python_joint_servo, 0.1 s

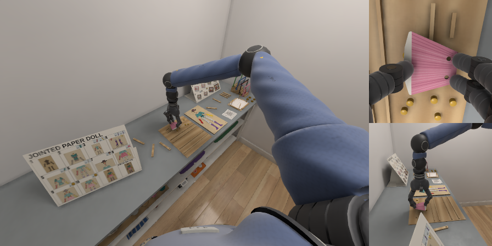R joints 96 23 -114 87 -69 6 124, 838 -101 54, 0 0 -100, 87 50 0, 48, tips 0 -33 177, 15 37 180, -15 37 179. Torso joints 716. Base. Camera 139 -22 731, 70 -16 -69, -22 -97 0
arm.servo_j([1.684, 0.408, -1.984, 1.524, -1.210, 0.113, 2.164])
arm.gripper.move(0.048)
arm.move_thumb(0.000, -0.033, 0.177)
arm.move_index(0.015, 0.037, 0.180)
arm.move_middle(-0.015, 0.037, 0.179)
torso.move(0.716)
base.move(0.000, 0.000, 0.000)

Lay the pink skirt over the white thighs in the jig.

arm.servo_j([1.700, 0.481, -2.005, 1.520, -1.206, 0.126, 2.087])
arm.gripper.move(0.033)
arm.move_thumb(0.000, -0.023, 0.175)
arm.move_index(0.015, 0.030, 0.179)
arm.move_middle(-0.015, 0.031, 0.179)
torso.move(0.715)
